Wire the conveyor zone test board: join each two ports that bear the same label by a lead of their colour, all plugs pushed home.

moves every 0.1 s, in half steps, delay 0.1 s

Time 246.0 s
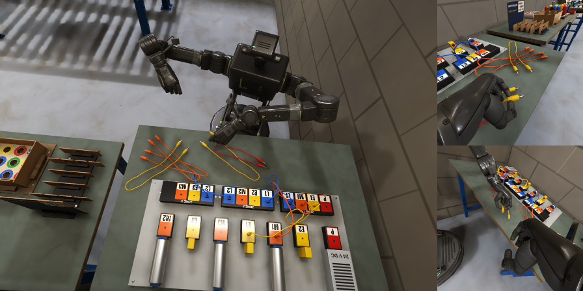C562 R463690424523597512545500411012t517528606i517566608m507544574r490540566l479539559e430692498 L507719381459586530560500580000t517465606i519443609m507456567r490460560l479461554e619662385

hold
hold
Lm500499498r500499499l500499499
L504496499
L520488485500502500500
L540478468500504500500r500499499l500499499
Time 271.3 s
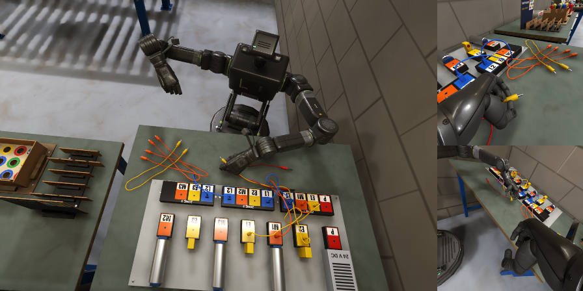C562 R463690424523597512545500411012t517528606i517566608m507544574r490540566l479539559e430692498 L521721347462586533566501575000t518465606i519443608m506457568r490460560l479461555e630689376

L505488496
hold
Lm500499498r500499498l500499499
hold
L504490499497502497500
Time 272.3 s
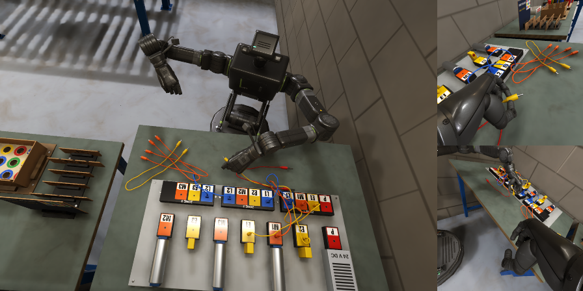C562 R463690424523597512545500411012t517528606i517566608m507544574r490540566l479539559e430692498 L523712343473593526570501571001t518464606i519443608m506455563r490457556l478459551e626682377

L514450485473512475500
L515452482473512475500e471456514
L519456479473512475500e471458516
L520458477471512476500
L523462474470512478500
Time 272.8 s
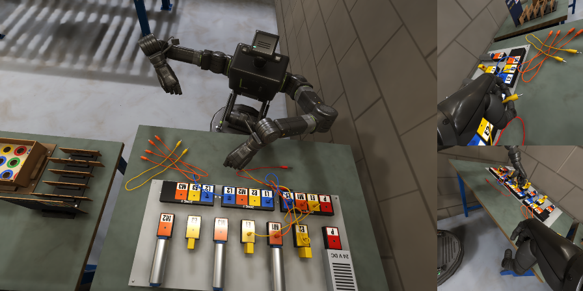C562 R463690424523597512545500411012t517528606i517566608m507544574r490540566l479539559e430692498 L527701338496600505577500563001t518464606i519443608m506455563r490457556l478459551e619670380

L526468470470512478500
L529474465470512478500
L528478464470512478500
L530482463469512481500
L530488463469512481500
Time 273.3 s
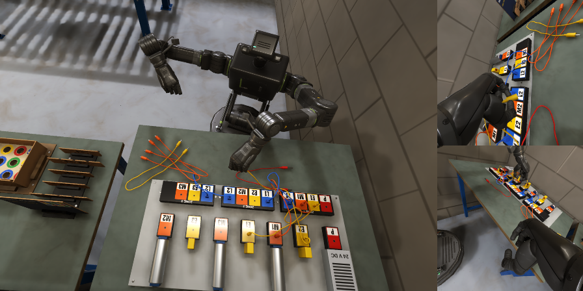C562 R463690424523597512545500411012t517528606i517566608m507544574r490540566l479539559e430692498 L534693328515596478584500555001t518464606i519443608m506455563r490457556l478459551e617665383

L532492462469512483500
L532496462467512483500e517498501
L534498462467512483500e522496503
L532498462467512483500
L532500462465512484500
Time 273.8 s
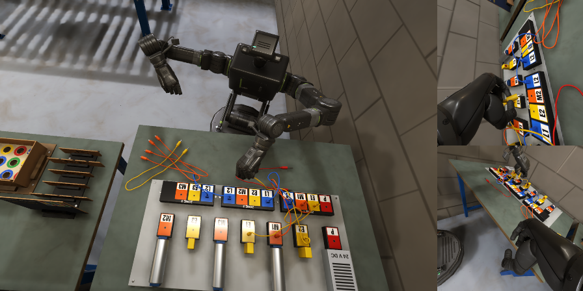C562 R463690424523597512545500411012t517528606i517566608m507544574r490540566l479539559e430692498 L542691317526583450589500545000t518464606i519443608m506455563r490457556l478459551e621664384

L532504462466512486500
L532508462466512486500
L532514462466512486500
L529520465466512486500
L526528470465512488500
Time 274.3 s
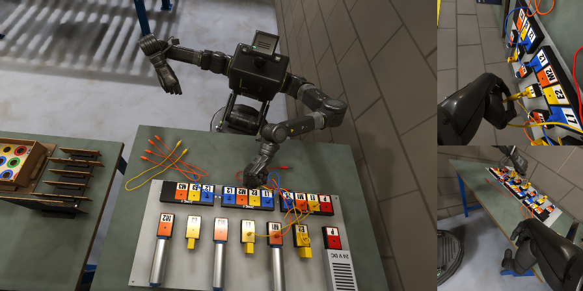C562 R463690424523597512545500411012t517528606i517566608m507544574r490540566l479539559e430692498 L550692306529560425593499536000t518464606i519443608m506455563r490457556l478459551e629666383

L519534479470512491500
L513542487481508494500e514526491
L507534496491504497500e506518494
L504524501
L503510501
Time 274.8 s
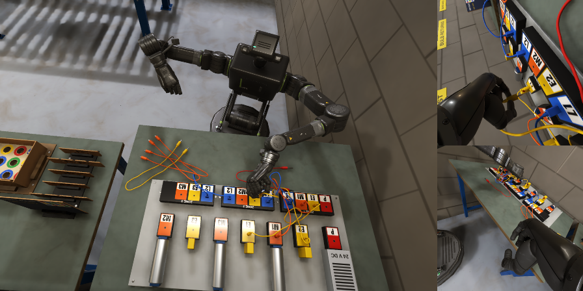C562 R463690424523597512545500411012t517528606i517566608m507544574r490540566l479539559e430692498 L553701300526540412596499528000t518464606i519443608m506455563r490457556l478459551e635672382

L503504501
hold
hold
hold
L502510499
L502526499
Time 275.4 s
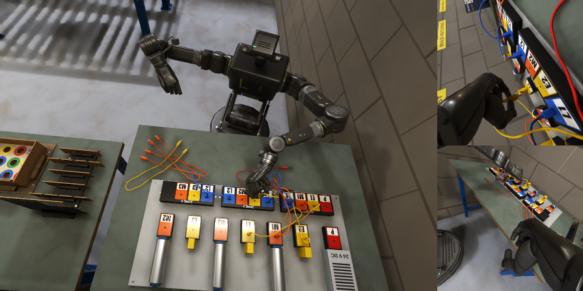C562 R463690424523597512545500411012t517528606i517566608m507544574r490540566l479539559e430692498 L553702300526540412596499528000t518464606i519443608m506455563r490457556l478459551e635673381

L502538499
L502538499
L503532501
L503524501
L503516501
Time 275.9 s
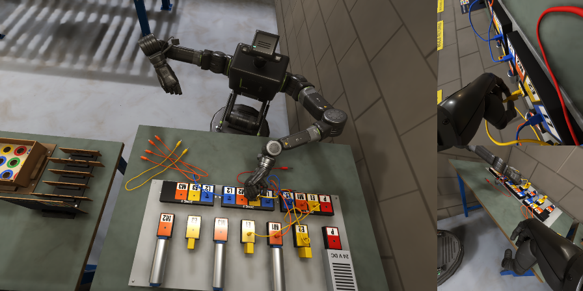C562 R463690424523597512545500411012t517528606i517566608m507544574r490540566l479539559e430692498 L553711300526540412596499528000t518464606i519443608m506455563r490457556l478459551e635678380

L503512501
L503510501
L503508501501500502500e493500498
hold
hold
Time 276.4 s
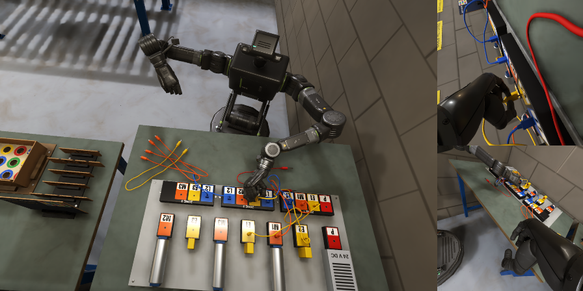C562 R463690424523597512545500411012t517528606i517566608m507544574r490540566l479539559e430692498 L553715300526540412596499528000t517464606i519443608m506455563r490457556l478459551e635680379

hold
hold
L505502503
L506506506
L506514504
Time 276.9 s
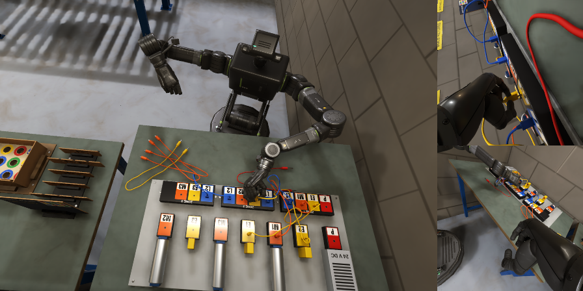C562 R463690424523597512545500411012t517528606i517566608m507544574r490540566l479539559e430692498 L553715300526540412596499528000t517464606i519443608m506455563r490457556l478459551e635680379

L505522503
L505528503
L505528503
hold
hold
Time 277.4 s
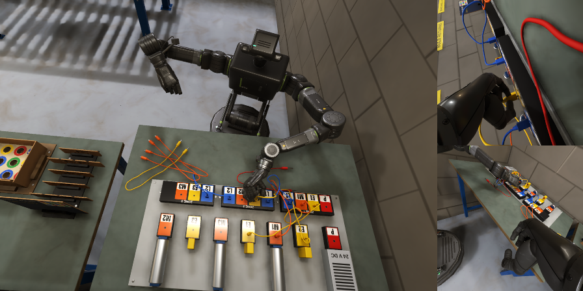C562 R463690425523597512545500411012t517528606i517566608m507544574r490540566l479539559e430692498 L553717301525540412596500528000t516464605i518443608m506455563r490457556l478459551e636682379

L506524500
hold
hold
L506518500
L507520502
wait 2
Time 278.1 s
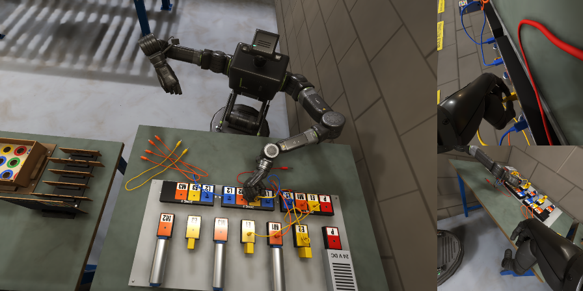C562 R463690424523597512545500411012t517528606i517566608m507544574r490540566l479539559e430692498 L553718301525540412596501528000t516464605i518443608m506455563r490457556l478459551e636682379

hold
hold
L506522500
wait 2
L504508501502500499500t504482489i504520487l500499499
L504496501500500500500t504486492i504516490
L504492501t503489494i502513492
L504488501t502491495i502511494
Lt501492496i501510495
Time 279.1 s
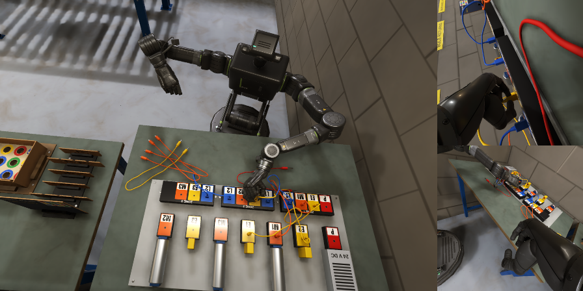C562 R463690424523597512545501411012t517528606i517566608m507544574r490540566l479539559e430692498 L553717301525540412596501528001t517465606i520443608m506455563r490457556l478458550e636682379

Lt499493497i498509495
L503492501t499494497i501508496
hold
Lt499495497i501507496
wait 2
L503494501t500497499i501503499
